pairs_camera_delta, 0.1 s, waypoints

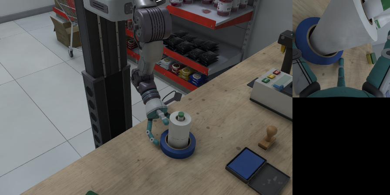R 64 121 798, 34 85 -40, -83 7 -55, 119, tips 0 -94 106, 81 47 107, -32 19 123. Camera 627, 0 -79 -61

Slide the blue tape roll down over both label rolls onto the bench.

position x=-9 y=-65 z=-4 rotation rx=+5.1 ry=-5.9 rz=+3.8 thumb thumb_x=+0 thumb_y=-1 thumb_z=+0 index index_x=+0 index_y=+0 index_z=+0 middle middle_x=+0 middle_y=+0 middle_z=+1
